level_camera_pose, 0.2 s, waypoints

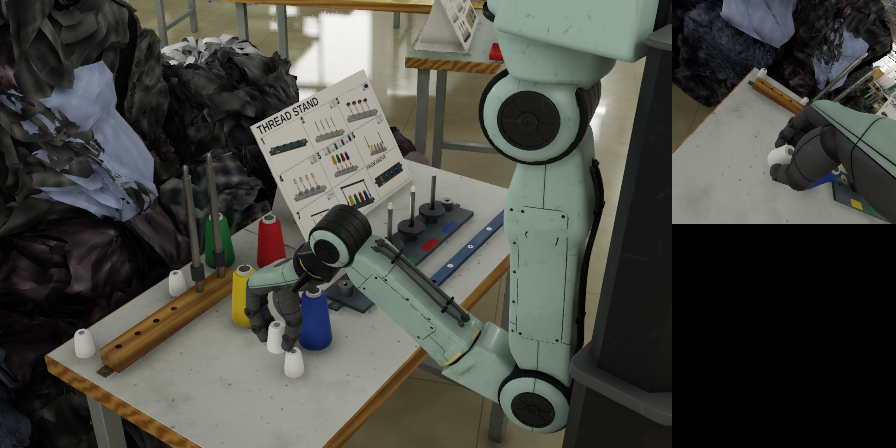R -105 809 1011, -1 100 -1, -72 0 69, 24, tips 20 32 148, 31 75 150, 9 74 150, -13 51 68. Camera 1695, -1 51 86, 100 1 0
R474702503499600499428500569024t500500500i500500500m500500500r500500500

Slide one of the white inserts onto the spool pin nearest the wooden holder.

R480698513500600500427500568009t501510498i499494498m500494498r500501499
